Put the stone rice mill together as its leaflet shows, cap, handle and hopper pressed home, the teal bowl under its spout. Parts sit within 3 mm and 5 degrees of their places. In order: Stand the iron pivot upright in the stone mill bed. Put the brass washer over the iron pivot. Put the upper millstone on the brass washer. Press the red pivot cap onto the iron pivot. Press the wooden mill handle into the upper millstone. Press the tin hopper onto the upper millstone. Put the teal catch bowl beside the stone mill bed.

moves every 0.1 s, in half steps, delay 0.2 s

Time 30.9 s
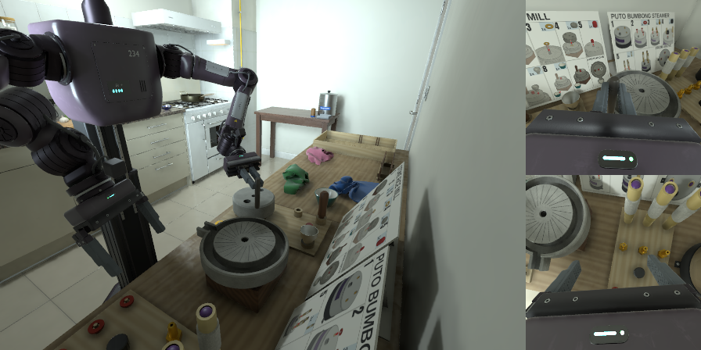C525 R439580337548587488476500403110e333510330 L493577402551528419415500447015e473515521

L499496504498500500500
hold
L498498502
L495498491
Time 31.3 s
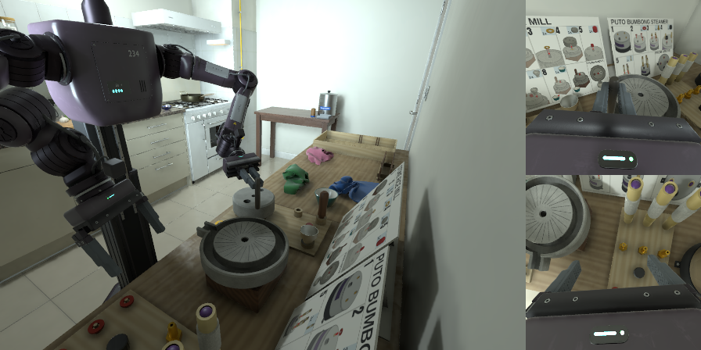C525 R439580337548587488476500403110e333510330 L493577401552526418415500447015e473516520

L493498475
L489498458
L485498444
L482500437
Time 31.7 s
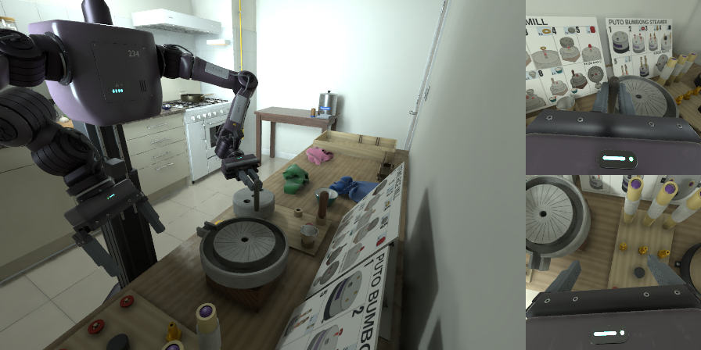C525 R439580337548587488476500403110e333510330 L492577397552526418415500447015e474517517

L484500437
L484500439e500512439
L484502439e498510437
L485506446
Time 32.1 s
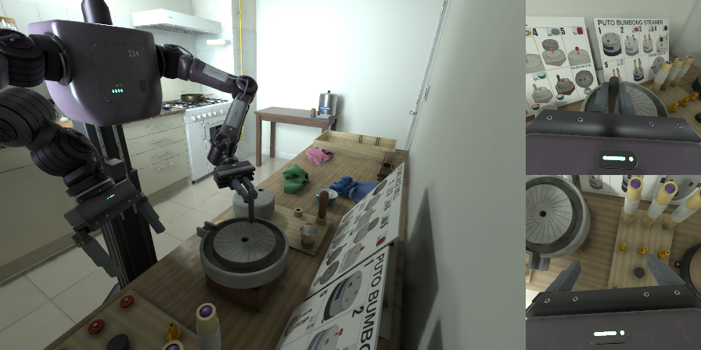C525 R439580337548587488476500403110e333510330 L489577383552526418415500447015e474521506

L487510458
L493510477
L497504494
hold
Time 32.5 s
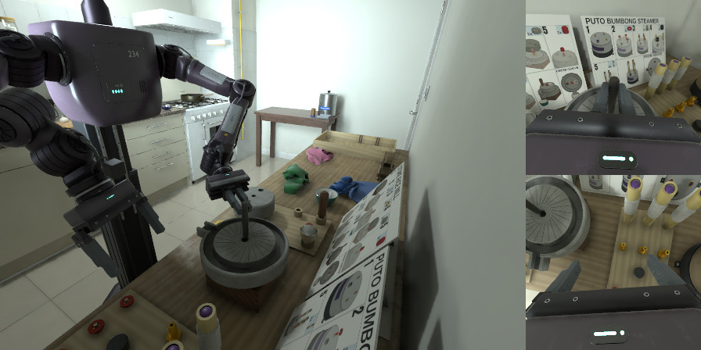C525 R439580336548587488476500403110e333510330 L486579371552526418415500447015e473524494

hold
hold
L497504504
L497510504
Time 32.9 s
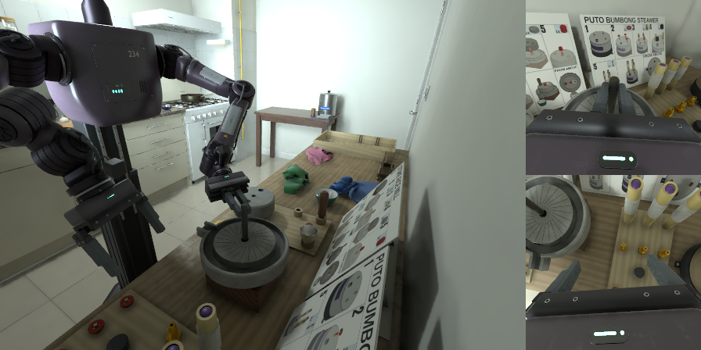C525 R439580337548587488476500403110e333510330 L486580371552526418415500447015e472525493

L497516504
L497520504
L499524504
L499520504
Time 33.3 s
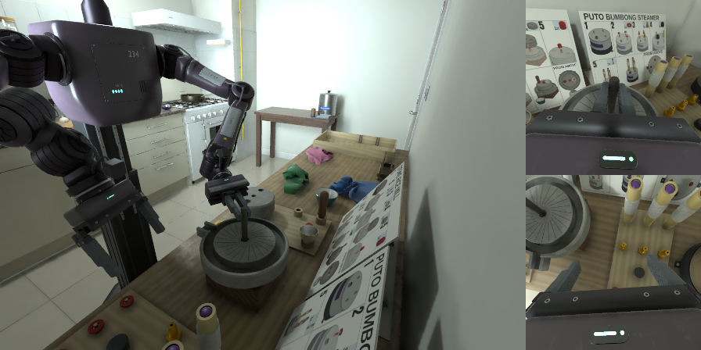C525 R439580337548587488476500403110e333510330 L486583371552526418415500447015e472526492

L499516504
L497514504
hold
hold
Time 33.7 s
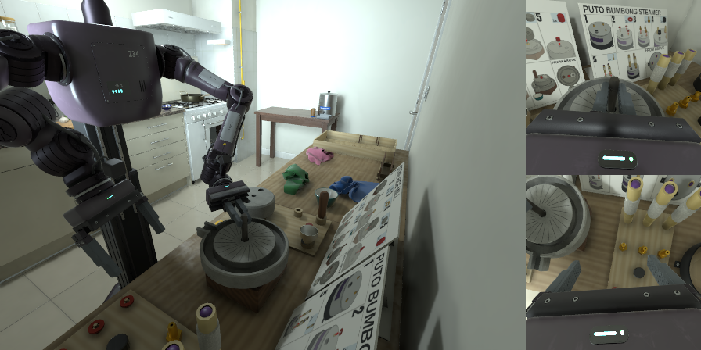C525 R439580337548587488476500403110e333510330 L486588371552526418415500447015e470529491

hold
L499500504500500500522
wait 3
L500498502
hold
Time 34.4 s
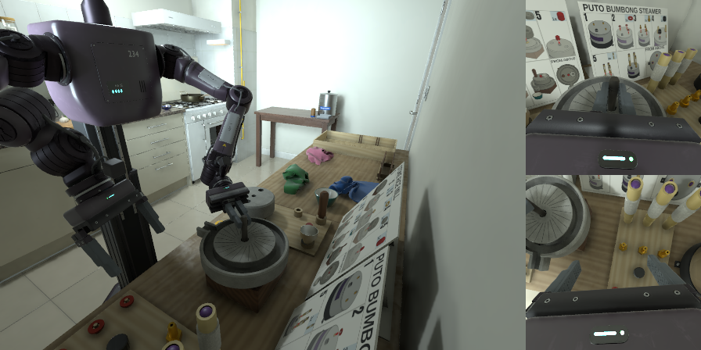C525 R439580337548587488476500403110e333510330 L486588371552526418415500447020e470529490

hold
hold
L487488519500500500521
L477480537500500502500
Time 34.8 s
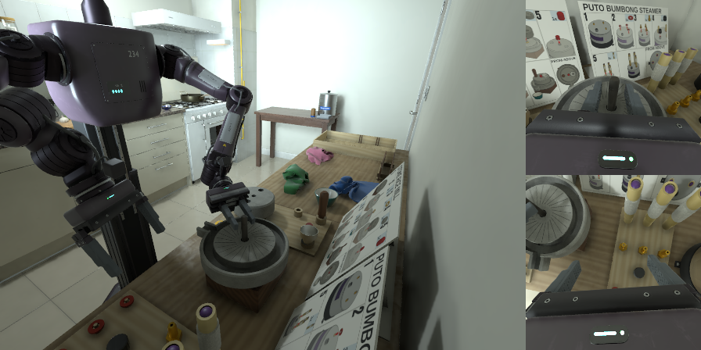C525 R439580337548587488476500403110e333510330 L486588371552526418415500447037e470529490

L473488551505500505500
L468504558513500508500
L465520564521498513500
L465530564526498518500
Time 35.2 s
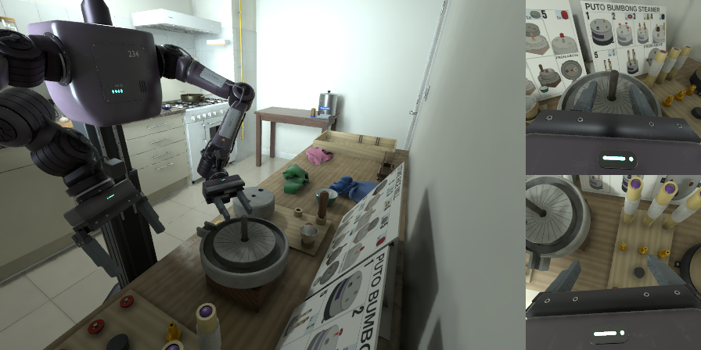C525 R439580337548587489476500403110e333510330 L481586379551530419415500447058e472527496

L468536560530498520500
L470538561530498520500e501488538
L468540562530498520500e500492534
L468540562530500520500e496498530
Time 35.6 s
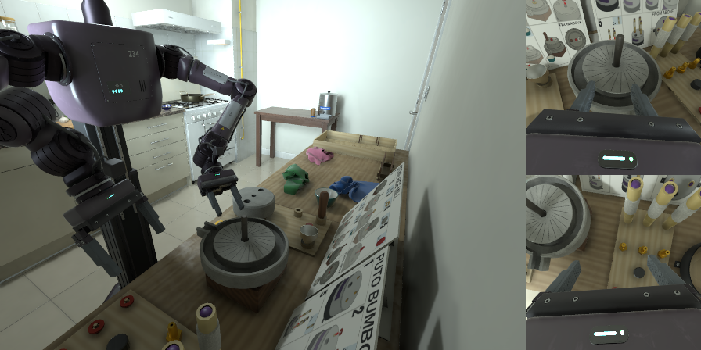C525 R439580337548587488476500403110e333510330 L475592391547549427416500445058e473524507

L468542562530500520500
L468544562528498520500
L468546562530498520500
L470544561530498520500
